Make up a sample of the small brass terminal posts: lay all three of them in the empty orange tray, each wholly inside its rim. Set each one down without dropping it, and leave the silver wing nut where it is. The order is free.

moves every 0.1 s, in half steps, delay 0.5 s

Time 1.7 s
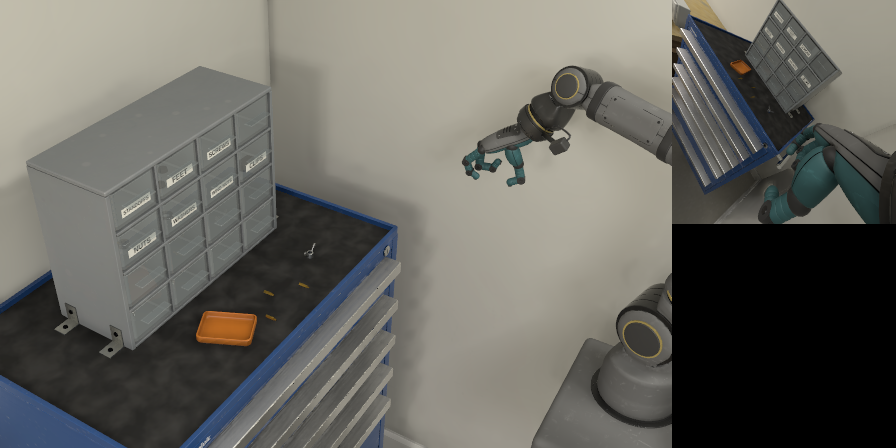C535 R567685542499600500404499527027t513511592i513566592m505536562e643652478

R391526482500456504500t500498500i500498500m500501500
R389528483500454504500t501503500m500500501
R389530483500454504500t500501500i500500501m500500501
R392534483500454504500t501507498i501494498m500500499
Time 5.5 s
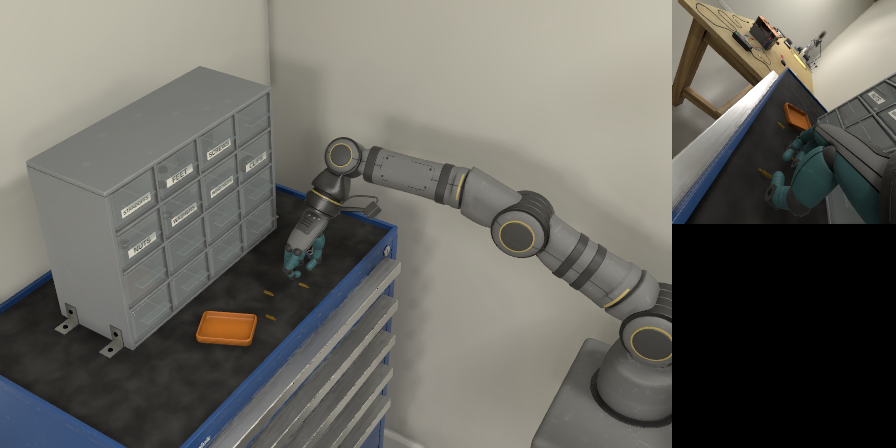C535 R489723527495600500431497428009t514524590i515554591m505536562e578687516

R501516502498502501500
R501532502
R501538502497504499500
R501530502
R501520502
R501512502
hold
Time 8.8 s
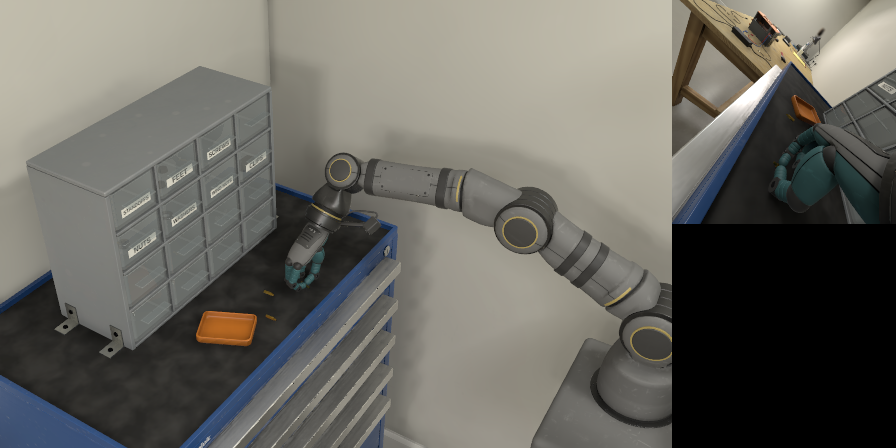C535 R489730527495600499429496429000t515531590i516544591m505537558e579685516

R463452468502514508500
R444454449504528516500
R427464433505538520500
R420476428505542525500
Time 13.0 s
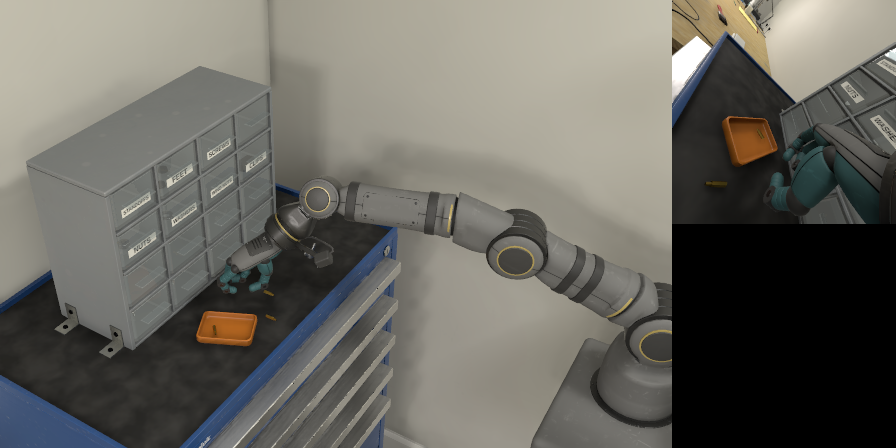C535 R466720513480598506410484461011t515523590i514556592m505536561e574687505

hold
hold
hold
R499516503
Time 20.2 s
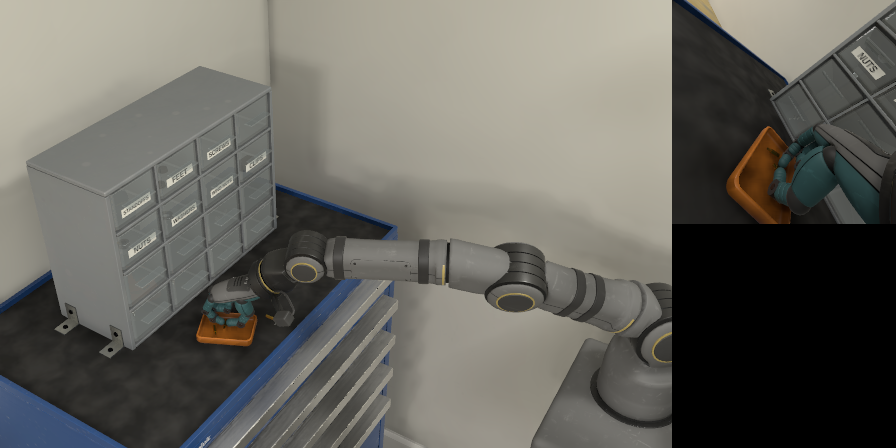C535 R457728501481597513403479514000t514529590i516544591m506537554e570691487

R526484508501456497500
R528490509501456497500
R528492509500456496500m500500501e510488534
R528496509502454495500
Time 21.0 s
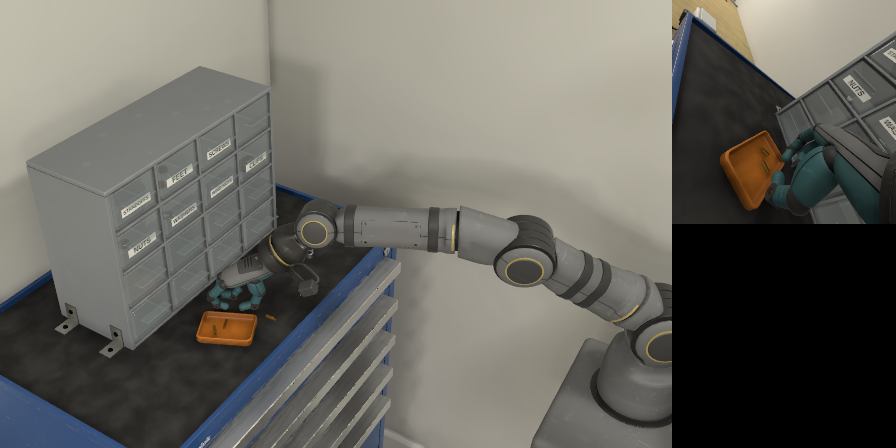C535 R462721502480598508403482483007t515525590i515553592m506537562e574683495

R530504508502456495500
R533504509500454496500
R536506507501456497500
R535508505501462497500
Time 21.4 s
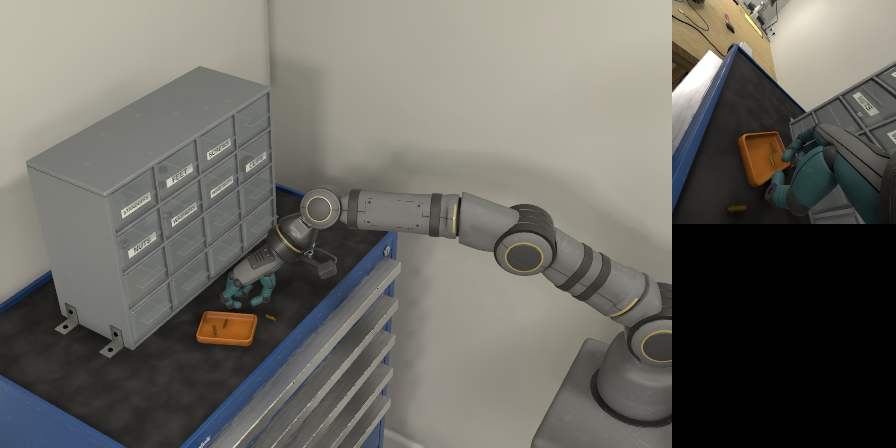C535 R467721503480598504411484457007t515525590i515553592m506536562e575683501

R531508506501472497500
hold
R509504504
R504502502499498498500
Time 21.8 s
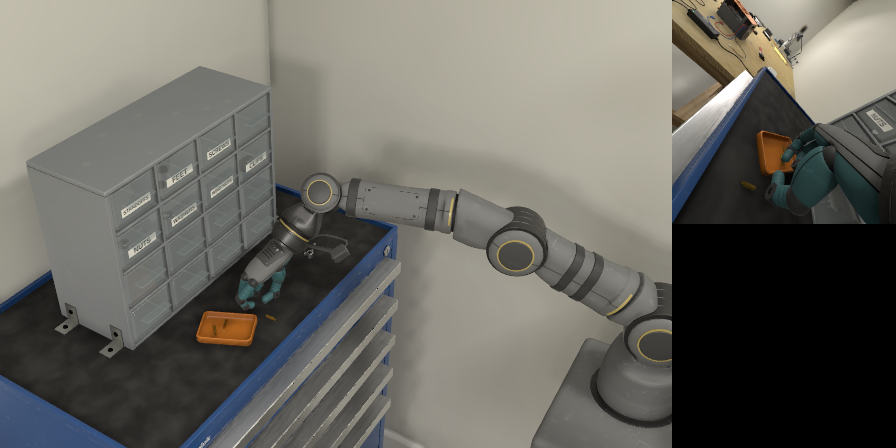C535 R472721504482598500425487435007t515525590i515553592m506536562e573688506

R503500501
hold
hold
hold
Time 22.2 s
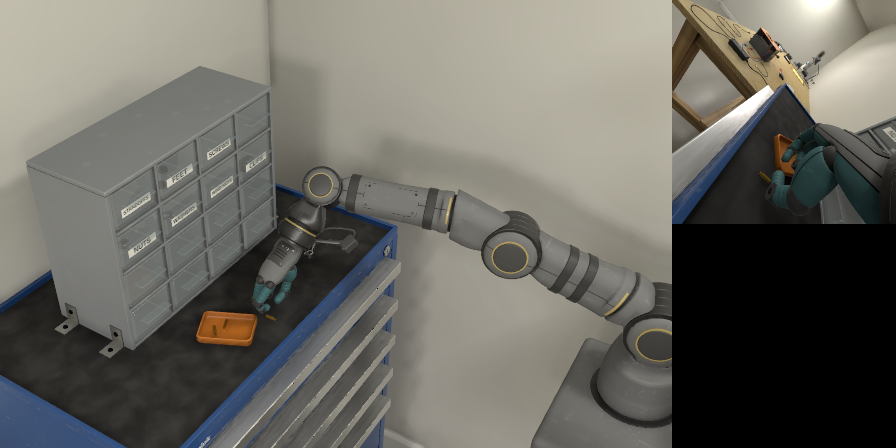C535 R477723505484599497439488422007t515525590i515553592m506536562e573691508

R498518504
R495534503
R495540503
R498530501501500502500
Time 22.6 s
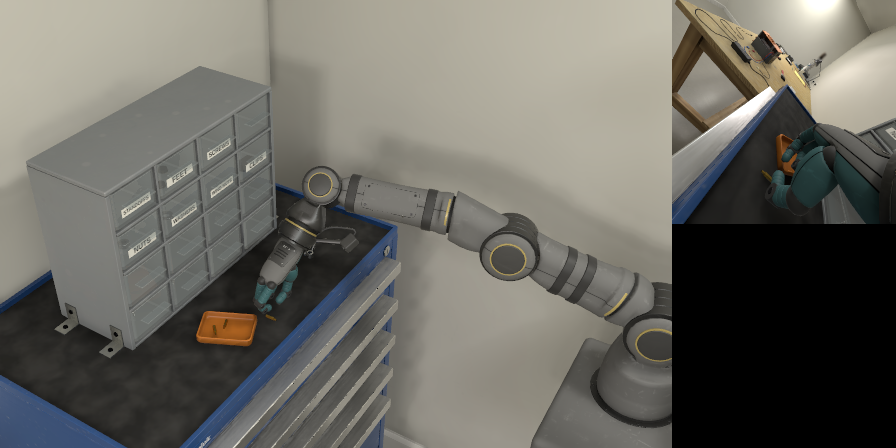C535 R477723505485599497440488421007t515525590i515553592m506536562e572693509

R501518502
R501510502
hold
hold
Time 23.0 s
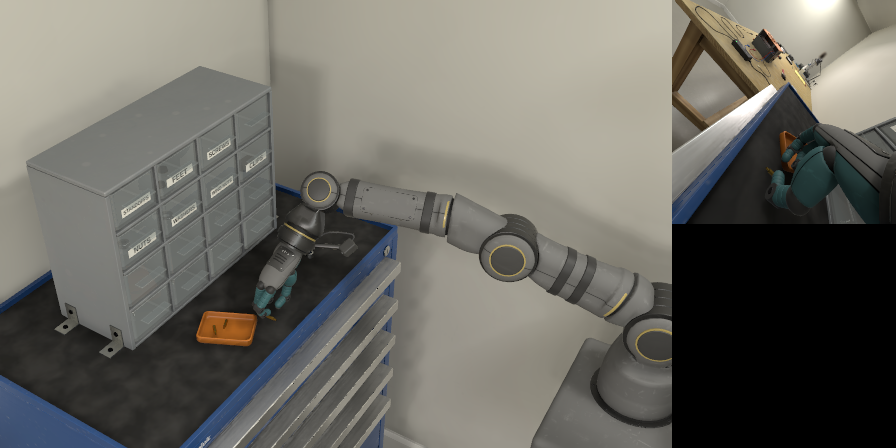C535 R477727505485599497439488421007t515525590i515553592m506536562e572693509

R500502500
Rt500502501i500497500
Rt500504501i500495500
hold
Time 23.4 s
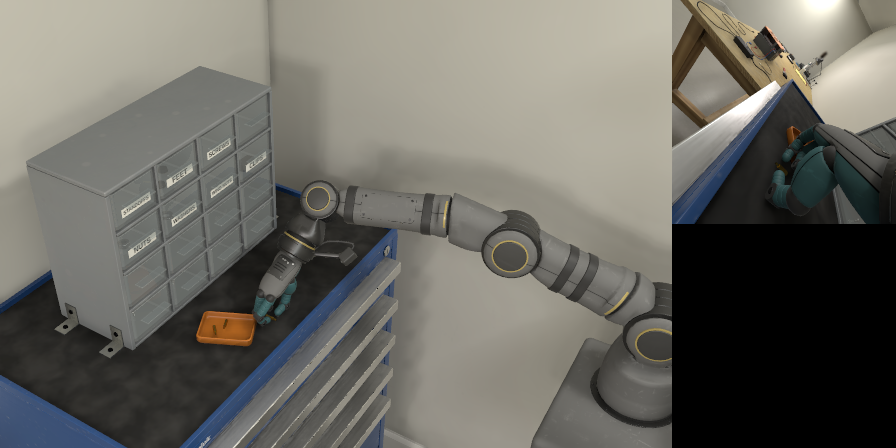C535 R477730506484599497440488421007t515526590i515553592m506536562e573691509

Ri500495500
Rt500502500i501495500
Rt500502500i501495500
Rt500503500i501495499
Rt500503500
Rt500499500i500499500
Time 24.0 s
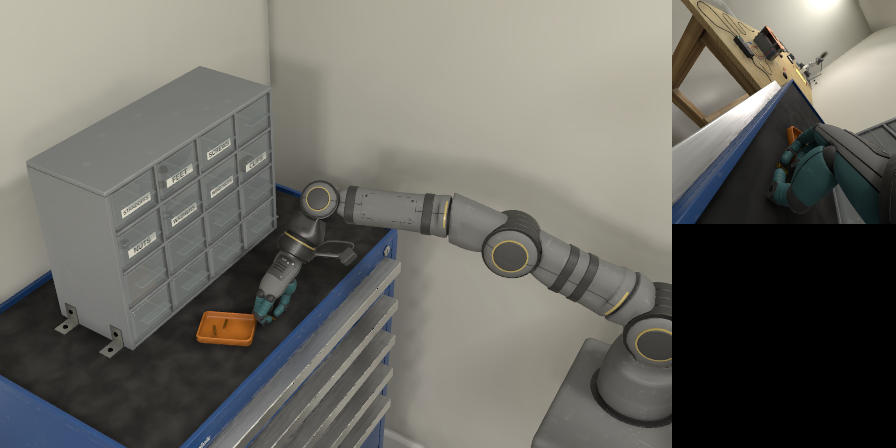C535 R477730506484599497439488421002t514528590i515550592m506536562e573691509

Rt500501499i500498498m500500499
Rt501502499i501496498m500500497
Rt501503499
Rm500500497
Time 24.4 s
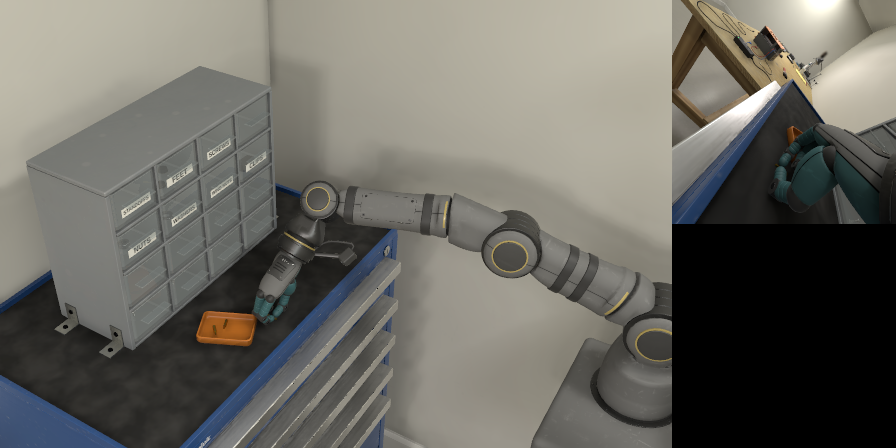C535 R477730505484599497439488421000t514531590i516545592m506536562e573692509

Rm500500497
hold
hold
R501494502m500500497
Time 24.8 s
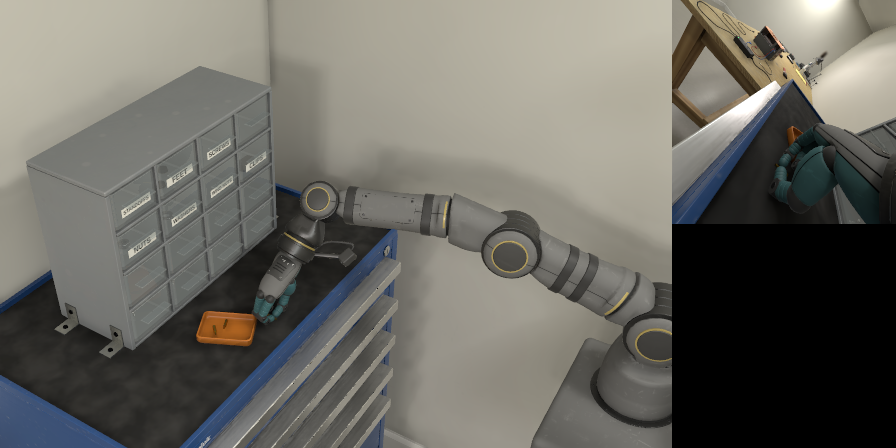C535 R476730505484599497439488421000t514531590i516544591m506537561e573692509

R501484502
R498474501498504501500
R494466497498508501500
R484464493497518502500
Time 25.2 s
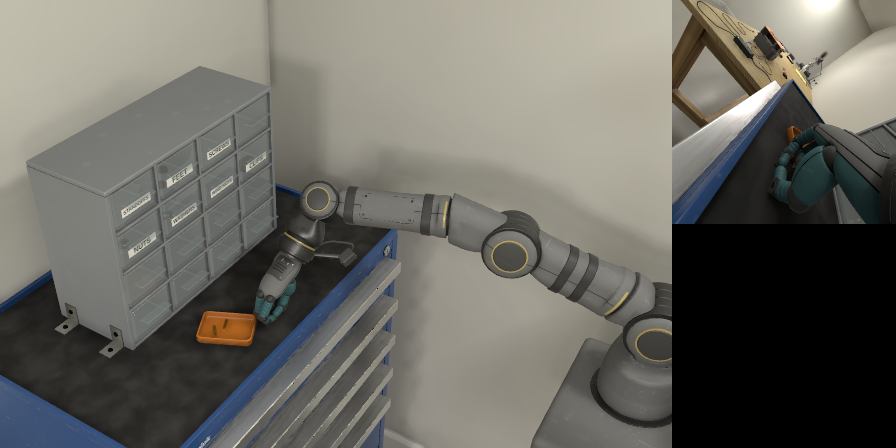C535 R476730505484599497439488421000t515531590i517544592m506537557e573692509

R477464488498528504500t501504499i500496498m500501499
R468470484496536505500
R464478481496538505500
R459488477496538505500
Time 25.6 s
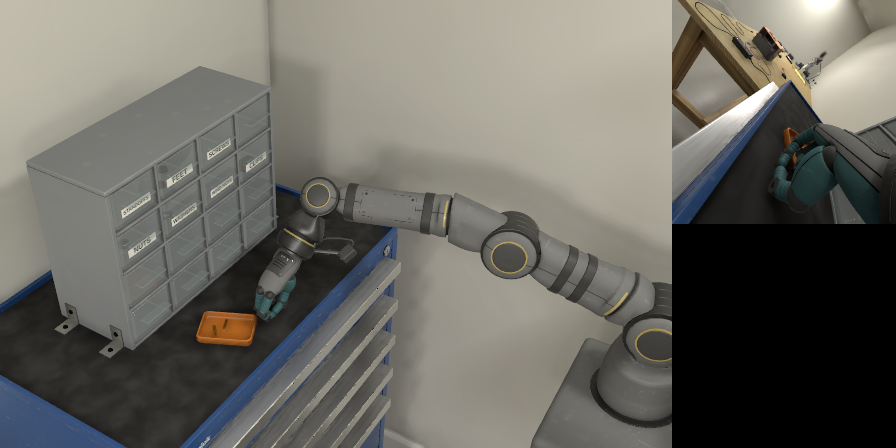C535 R476728506484599497439488422000t515531590i517543592m506537555e573692509

R458496478497538506500
R458504478497538506500
R460512479497538506500
R465518483498532504500
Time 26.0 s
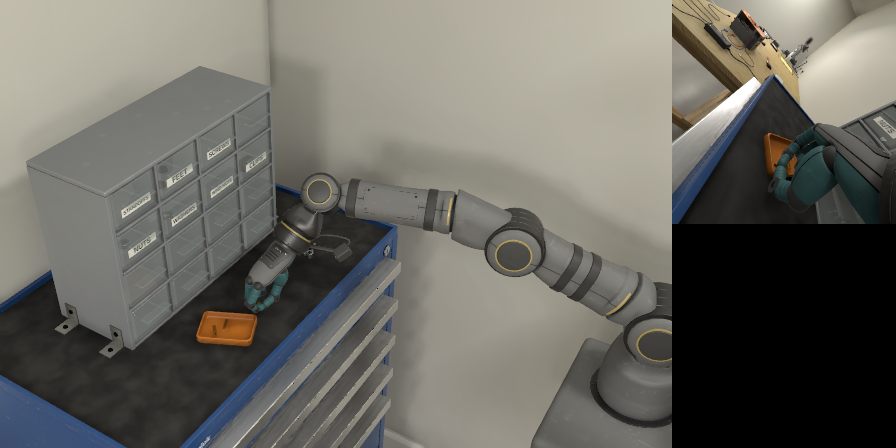C535 R472722503482598498427485434000t515531590i516543592m506537554e573689507

R473520485498522504500
R482516492499512503500
R492512498
R498504501
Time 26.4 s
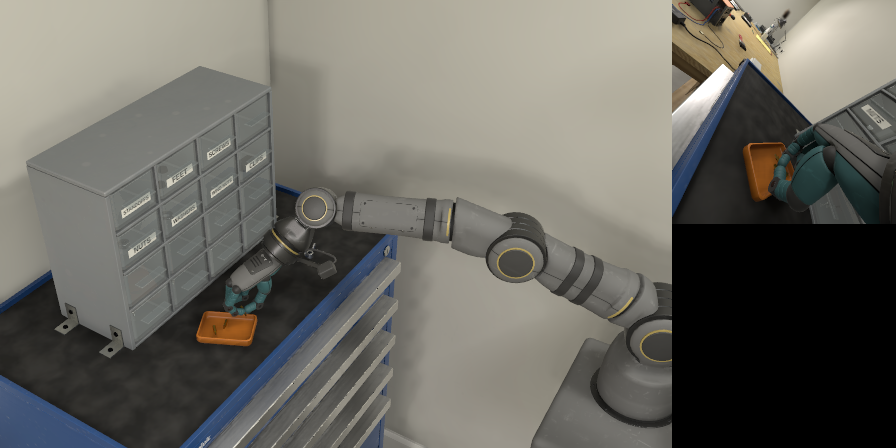C535 R464722499479598500414481452000t515531591i516543592m506538554e573688502

hold
hold
hold
hold
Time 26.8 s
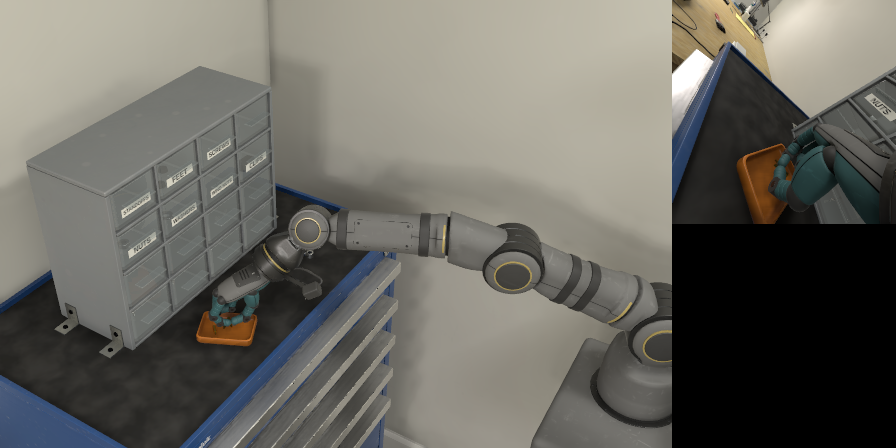C535 R460725497477597502409479464000t515531591i516543592m506538554e571690498

R501508502
R502516499
R502520499
R502514499
hold
R501502502
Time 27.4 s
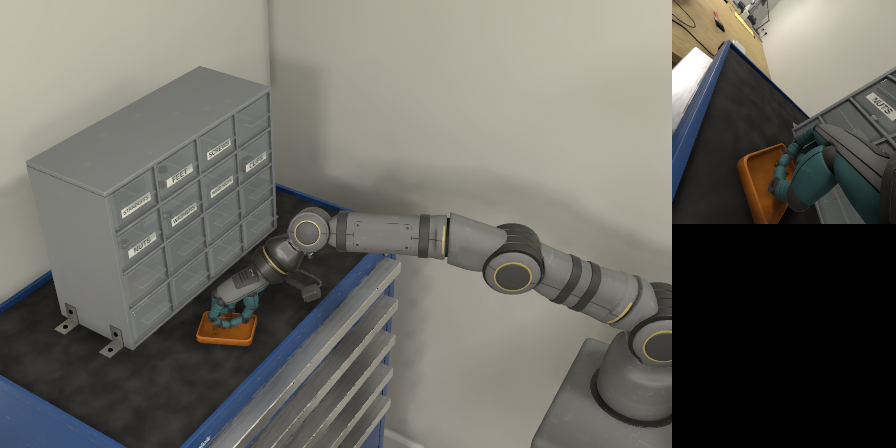C535 R460725497477597502409479464000t515531591i516543592m506538554e571690498

hold
hold
hold
Rt500503498i500497498
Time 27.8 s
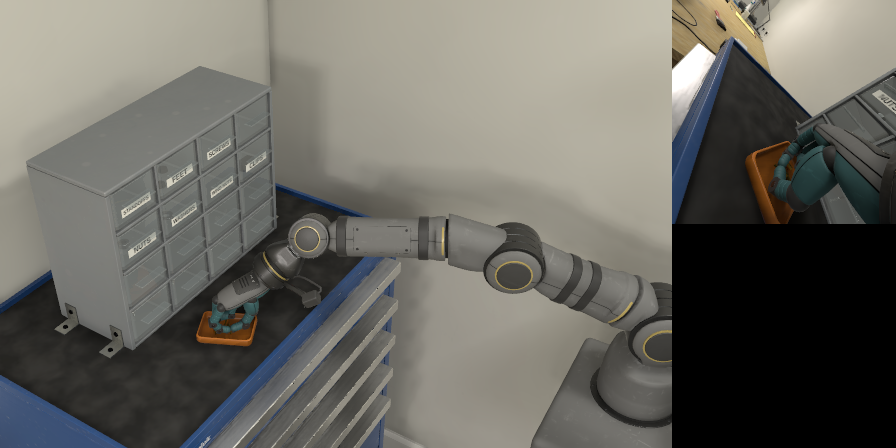C535 R460728496477597502409479464000t515531591i516543592m506538554e571690498

R501500502499498498500t500501499i500499499
R501498502t500499500i500501500
R500494504t500498500i500501500
R501488502t500497500i500502500
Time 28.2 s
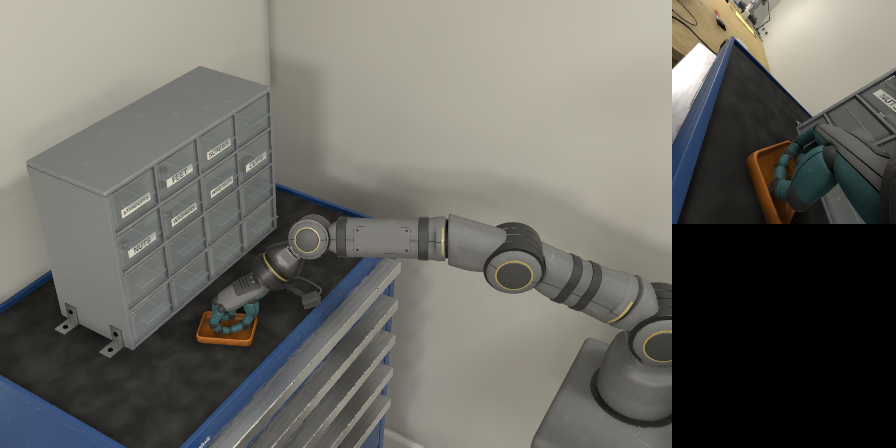C535 R460729496477597502409479464000t515531590i516543592m506538554e571690498

R501480502t500499500i500501500
R503466501t500495500i499507500m500499504
R508452502t499490501i498512500m500499506
R520430503498500497500t499486501i498517500m500499506
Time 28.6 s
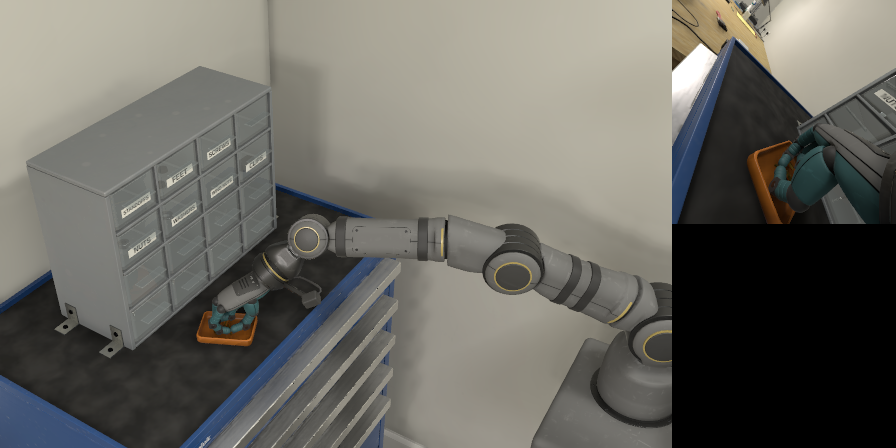C535 R460729496478597502409480464000t515531590i516544592m506538554e571691498

R535414501494498494500t498483502i498518500m500500505
R554410502492498491500t498486503i498515501
R569418500491498489500t499492500i499509500
R573434500493498488500
